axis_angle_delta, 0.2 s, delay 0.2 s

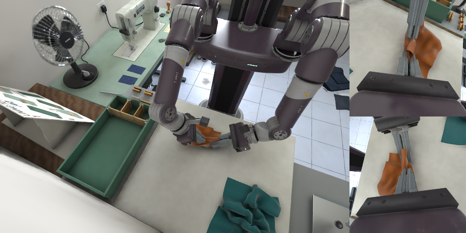R 527 -28 64, -22 51 -83, 93 37 -1, 3. L 505 25 30, 33 -79 -51, -92 -39 0, 8. Base. Camera 814 15 657, -49 -25 -84, -39 92 -4

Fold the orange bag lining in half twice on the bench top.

right position: 1.7 0.7 -0.6; rotation: 0.32 -0.85 -0.41 0.4; gripper: 0.2
left position: 1.8 0.7 -0.1; rotation: 0.85 0.17 0.51 0.5; gripper: 2.6
